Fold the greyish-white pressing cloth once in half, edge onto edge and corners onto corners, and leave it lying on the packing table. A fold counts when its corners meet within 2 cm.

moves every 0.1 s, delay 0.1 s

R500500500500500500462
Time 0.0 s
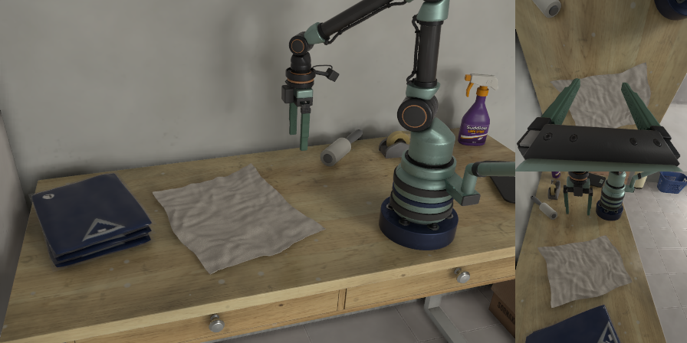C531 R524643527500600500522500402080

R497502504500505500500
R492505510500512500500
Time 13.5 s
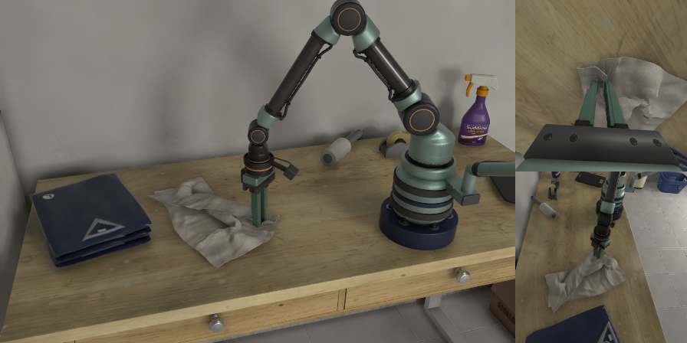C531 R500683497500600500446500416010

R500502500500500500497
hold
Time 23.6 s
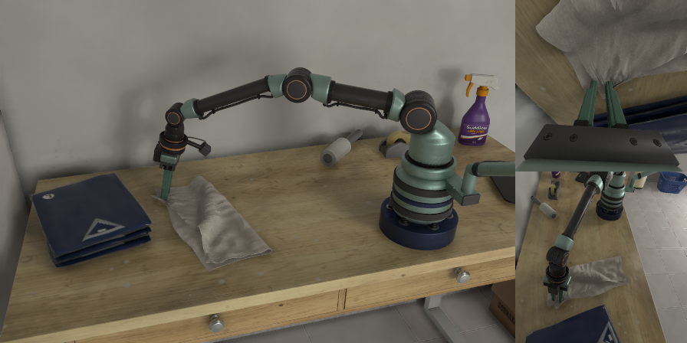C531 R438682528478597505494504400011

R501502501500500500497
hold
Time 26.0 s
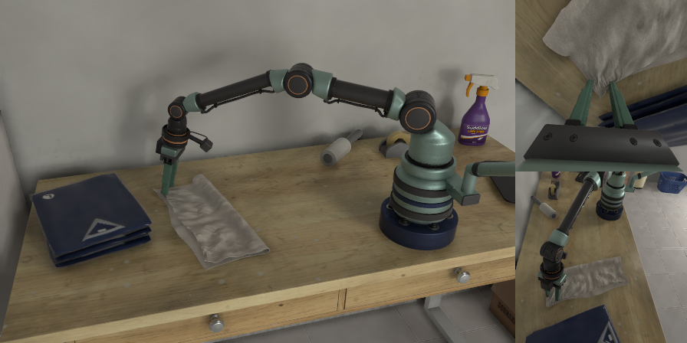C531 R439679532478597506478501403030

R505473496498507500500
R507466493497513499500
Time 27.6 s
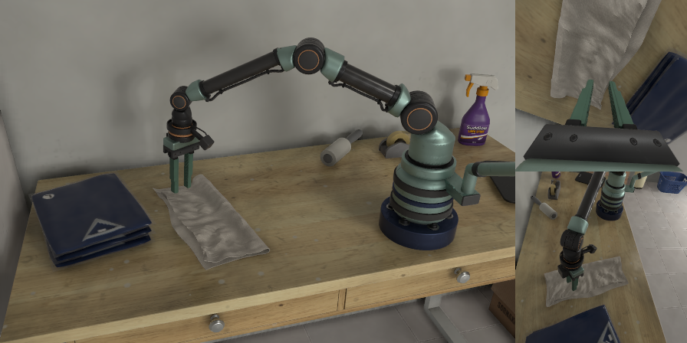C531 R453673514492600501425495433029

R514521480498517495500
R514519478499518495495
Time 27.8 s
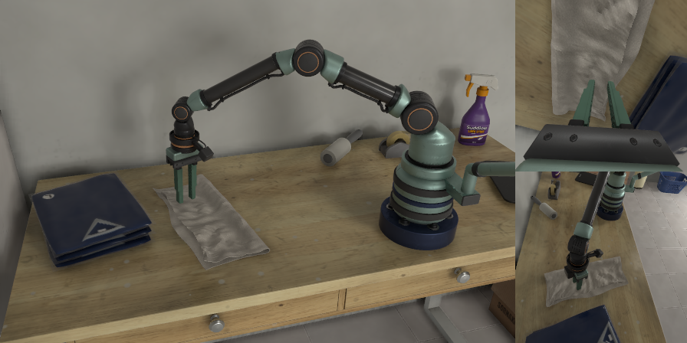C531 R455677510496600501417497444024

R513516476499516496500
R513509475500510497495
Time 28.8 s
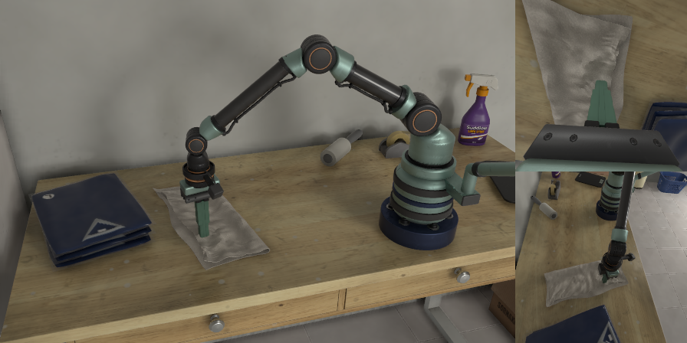C531 R468681481500600500409500458000

R509501473
R508500474
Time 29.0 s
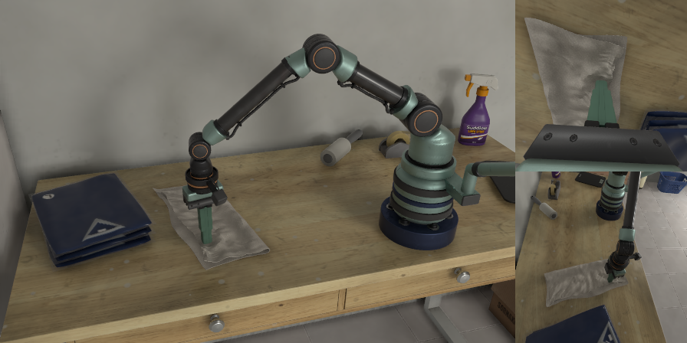C531 R470682475500600500409500458000

R508500473
R508500473
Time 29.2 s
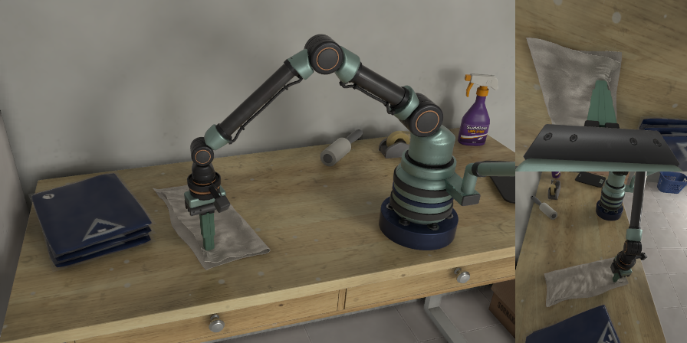C531 R472682469500600500409500458000

R508499473
R507495478
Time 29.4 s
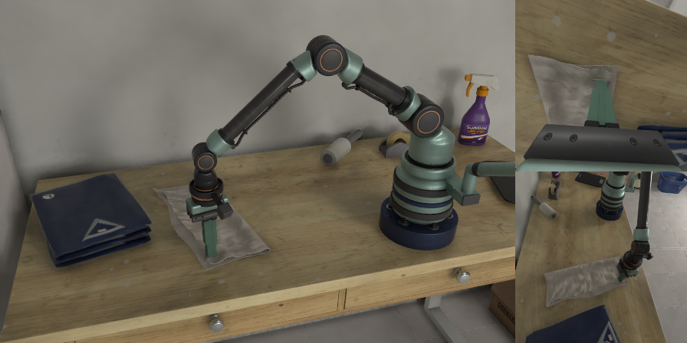C531 R473681463500600500409500458000

R505489484500500500540
R502475493500500500540
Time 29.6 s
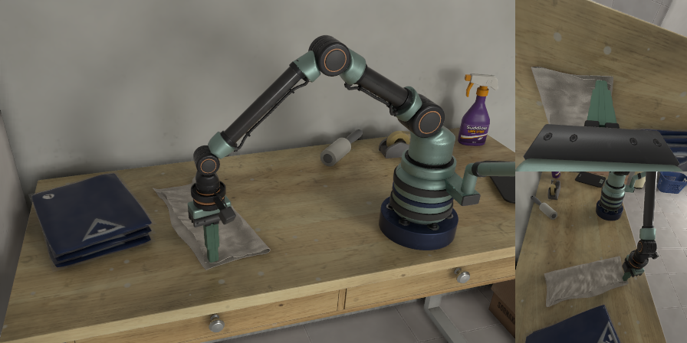C531 R474679459500600500409500458000

R500462501500500500540
R496455510500500500540
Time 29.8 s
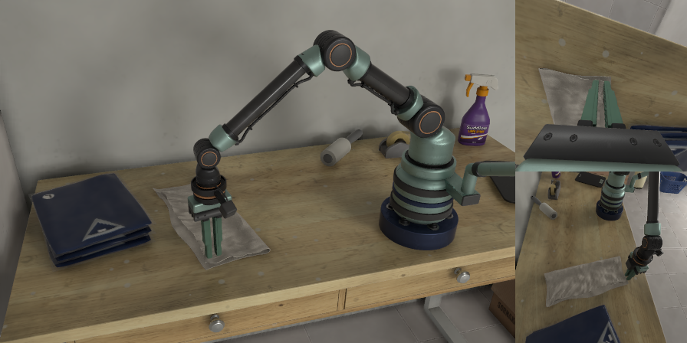C531 R474671459500600500409500458039

R493455518500500499511
R492461522
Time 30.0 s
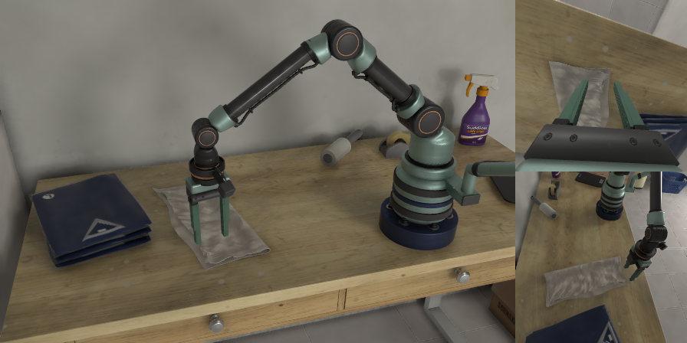C531 R473661463500600500409500458050

R493470520
R496484512
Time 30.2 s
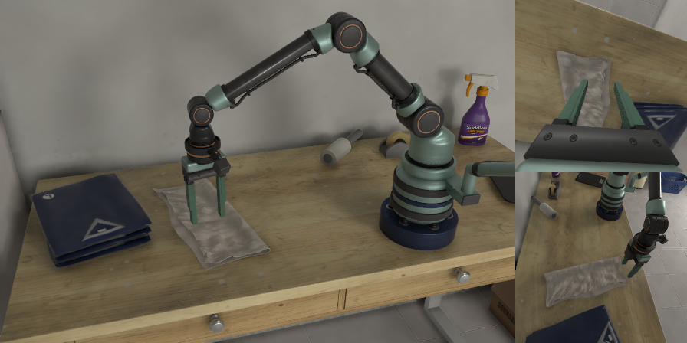C531 R472654467500600500409500458050

hold
R500500500
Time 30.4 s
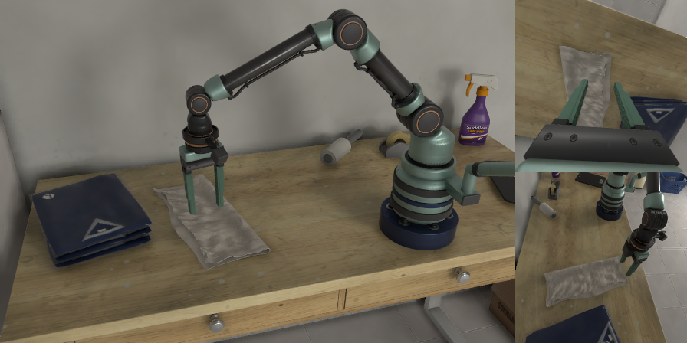C531 R471653469501600500409501458050

hold
hold
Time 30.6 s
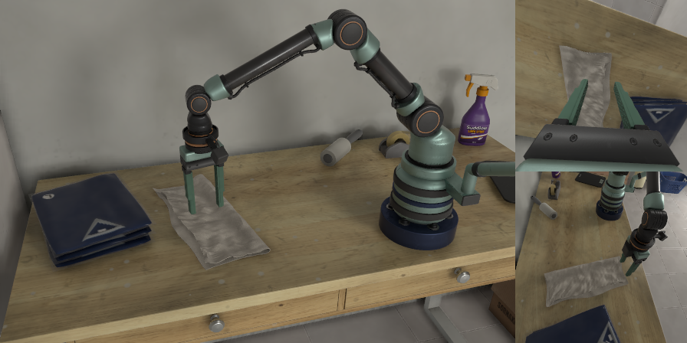C531 R471653469501600500409501458050

hold
hold
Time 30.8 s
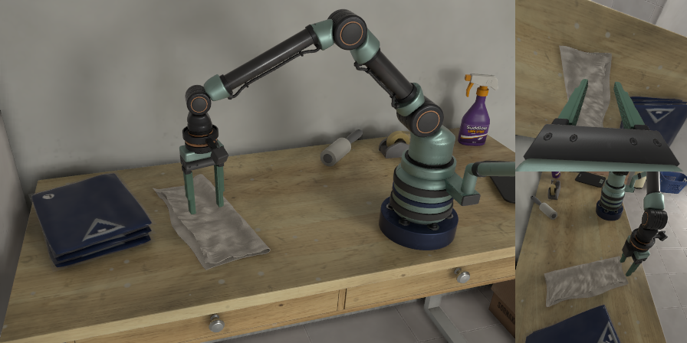C531 R471653469501600500409501458050

hold
hold
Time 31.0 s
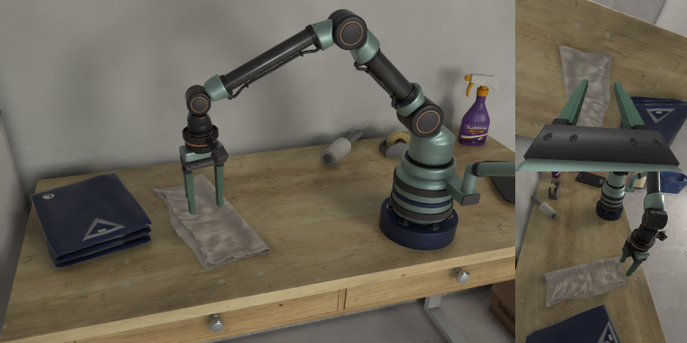C531 R471653469501600500409501458050

hold
hold
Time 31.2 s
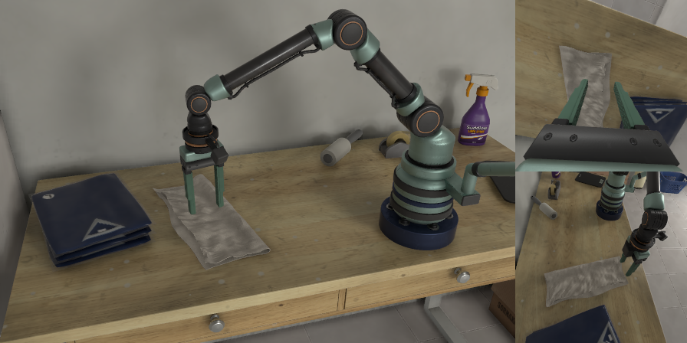C531 R471653469501600500409501458050

done
